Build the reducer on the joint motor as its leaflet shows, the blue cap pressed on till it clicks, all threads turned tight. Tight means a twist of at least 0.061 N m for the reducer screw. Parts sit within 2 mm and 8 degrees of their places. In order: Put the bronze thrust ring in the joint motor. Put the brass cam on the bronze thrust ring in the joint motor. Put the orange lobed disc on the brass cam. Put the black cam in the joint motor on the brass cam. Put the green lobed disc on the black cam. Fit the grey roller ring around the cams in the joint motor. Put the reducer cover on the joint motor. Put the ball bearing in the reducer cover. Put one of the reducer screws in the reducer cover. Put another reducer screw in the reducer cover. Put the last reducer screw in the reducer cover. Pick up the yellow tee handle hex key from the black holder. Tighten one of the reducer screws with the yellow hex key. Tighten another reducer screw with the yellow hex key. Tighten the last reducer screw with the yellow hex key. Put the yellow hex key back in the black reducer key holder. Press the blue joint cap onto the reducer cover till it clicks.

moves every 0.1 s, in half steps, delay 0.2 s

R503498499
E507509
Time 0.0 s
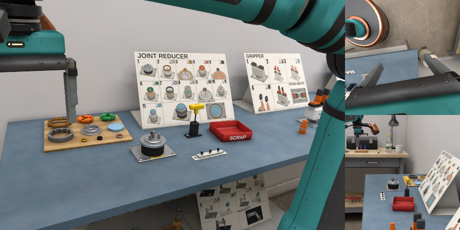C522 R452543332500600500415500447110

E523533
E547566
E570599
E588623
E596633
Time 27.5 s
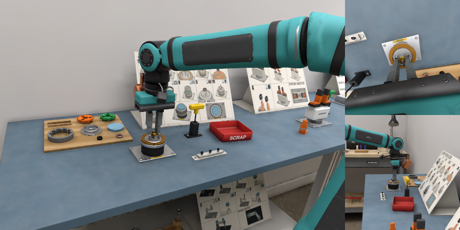C522 R493589424500600500411500454017

hold
hold
R501500498500500500510
R501500498500500500508
hold
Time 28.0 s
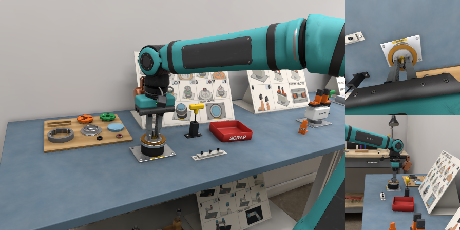C522 R493590424500600500411500454019

hold
R503496499
R503488499
R503476499
R501458498
R495446502502498501500
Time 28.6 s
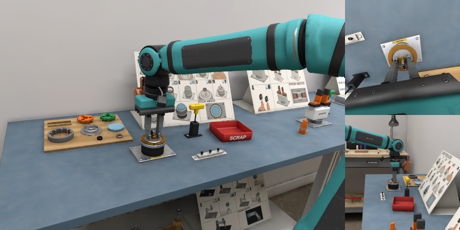C522 R493590424500600500411500454025

R466448523509494505500
R432462548516488508540
R403482566525482513540
R394496571529478518540
R396504569532474521524
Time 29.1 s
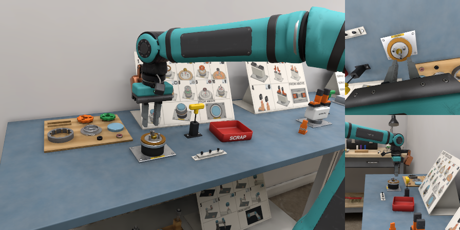C522 R486581429497600505413500450037

R399506568533474523500
R402508564532472527500
R403508562531472528500
R407506561530474530500
R406506561530474529500
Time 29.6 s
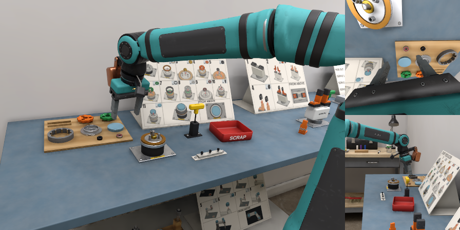C522 R464582444479595525424500435072

R405506561529474531500
R401506562528474532500
R399508564526474533500
R397510564524474532500
R407514559520478530500
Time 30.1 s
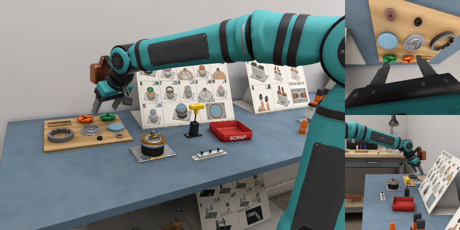C522 R444584457455582536438500422072

R422516550514482524500
R446518535511490517500
R467518523506494510500
R483512510
hold
